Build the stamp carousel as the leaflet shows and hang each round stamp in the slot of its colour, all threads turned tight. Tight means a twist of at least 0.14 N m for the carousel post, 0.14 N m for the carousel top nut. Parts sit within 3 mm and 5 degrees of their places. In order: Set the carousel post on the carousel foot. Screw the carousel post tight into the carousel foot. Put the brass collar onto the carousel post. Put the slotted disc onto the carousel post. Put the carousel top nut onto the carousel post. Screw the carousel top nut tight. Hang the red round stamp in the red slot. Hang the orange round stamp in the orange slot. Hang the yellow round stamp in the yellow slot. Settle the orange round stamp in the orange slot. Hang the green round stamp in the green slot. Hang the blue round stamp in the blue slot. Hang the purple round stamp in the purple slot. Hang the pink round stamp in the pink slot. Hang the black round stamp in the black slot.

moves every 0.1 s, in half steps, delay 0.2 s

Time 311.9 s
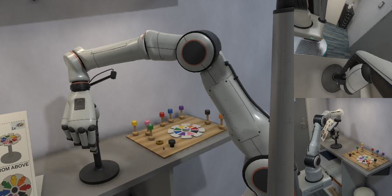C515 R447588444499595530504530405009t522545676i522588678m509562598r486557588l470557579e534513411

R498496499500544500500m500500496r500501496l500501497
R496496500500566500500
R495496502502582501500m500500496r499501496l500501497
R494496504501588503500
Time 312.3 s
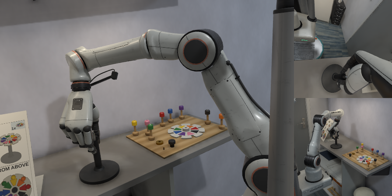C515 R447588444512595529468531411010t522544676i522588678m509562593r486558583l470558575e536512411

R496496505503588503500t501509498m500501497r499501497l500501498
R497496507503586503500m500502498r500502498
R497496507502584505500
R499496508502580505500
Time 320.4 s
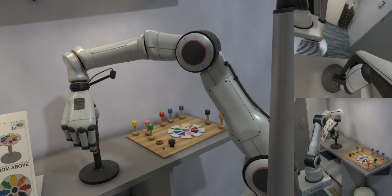C515 R447588444499595531504531405011t522544677i522590679m509562605r486558594l469556585e534513411

Rt501509497i502486496m500499495r500500496l501501496
Rr500500496l501501496
R502498501499508502500i502488497m500500495r500500496l501501496
R500498500500528500500m500500495r500500496l501501497
R496498500502550501500r500501496l500501497
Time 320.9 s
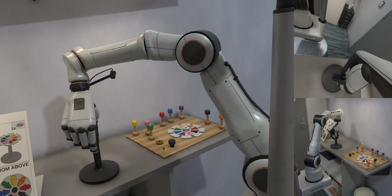C515 R447588444499595531503531405009t522544677i522588678m509561601r486558590l470556580e534513411

R493500501502572501500m500500496r500501496l500501497
R494498504501584503500t501510497i501489497m500500496r500501496l500501497
R496498505501588503500
R497498507503586503500m500500496r500501496l500501497
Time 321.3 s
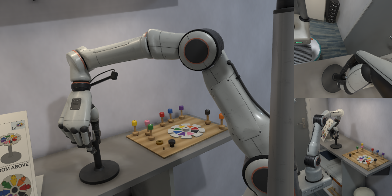C515 R447588444514595528463531413010t522543677i523587678m509562595r486558585l470558576e538512411

R497498507503584503500
R499496508502584505500i501490497m500501497r500502497l500501498
R500496509505582504500
R500496509505580502500m500502498r499502499
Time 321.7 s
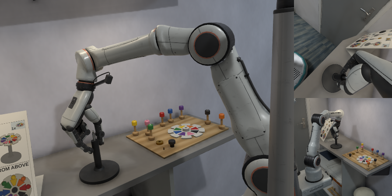C515 R446589444530595511414532461010t522543676i522587678m509562591r486559580l469559573e544508408

R502496510504578502500
R504496511503578503500
R504496511504580502500
R505496509504578500500
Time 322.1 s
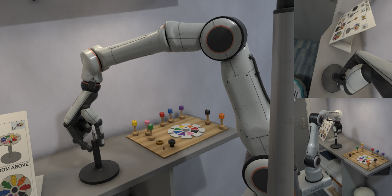C515 R446589445530595492407531519011t522543676i522587678m509564589r485561579l469560572e550506404

R506496507503578499500
R508496508502580501500
R508496506503582499500
R509496504503584499500
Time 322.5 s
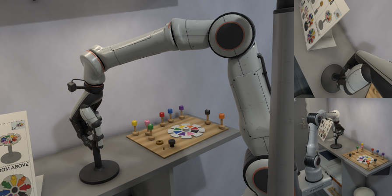C515 R447589446520595476435531569012t523542677i522586678m509564589r485561579l469560572e553505401

R510496502501588498500
R511496500501594498500
R510496498501598498500
R511496496499600497500
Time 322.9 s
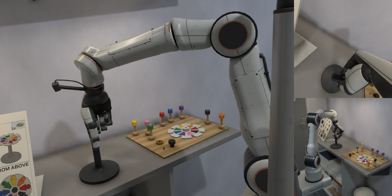C515 R447589446500595469493531595011t522542676i522586678m509564589r485561579l469560572e551505400

R509496495497598497500
R508498492497598497500
R508498492497598497500
R506498492496598498500
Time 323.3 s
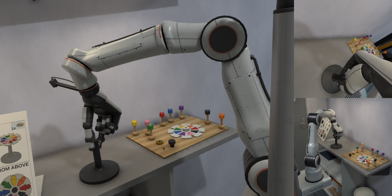C515 R448589445481595476554531579011t520543676i522586678m509564589r485561579l469560572e543508402

R504498491496598498500
R503498488496598500500
R502498490497598501500
R500498491497598501500t504511498
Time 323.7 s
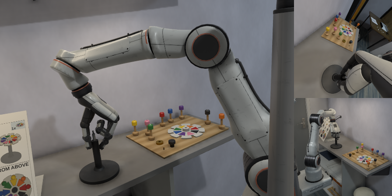C515 R448589445470595495593531520011t520543676i522586678m509564589r485561579l469560572e535512405

R497498492496586500500
R498498495495566502500
R501498498497540503500
hold
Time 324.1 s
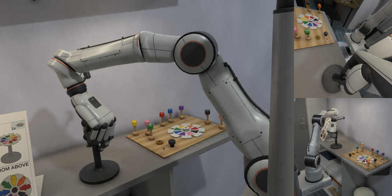C515 R448588444475595517582530452011t521544677i522587678m509564589r485561579l469560572e531515409

R502498501499502502500
hold
Ri501491498
Rt502505499i501496499
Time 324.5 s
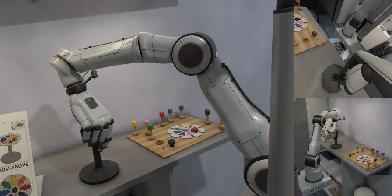C515 R448588444475595519579531446011t521544677i522587678m509564589r485561579l469560572e531515409

R502498501497498501500t500499500i500499500
Ri500501500
R502500501499496502500t500498500i500501500
R503500499499482502500t500498500i500502500
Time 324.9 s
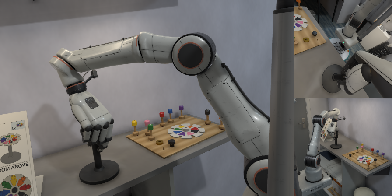C515 R448588444475595518579530447013t520542677i522589679m509564589r485561579l469560572e531515409

R503498499500464500500t500497500i500503500
R504496502500442500500t500496500i499506499m500500503r500499502l500500503
R505498504500418500500t501497500m500498510r500497509l501497507
R506498507500406500500i500503500m500499507r500498506l500498505
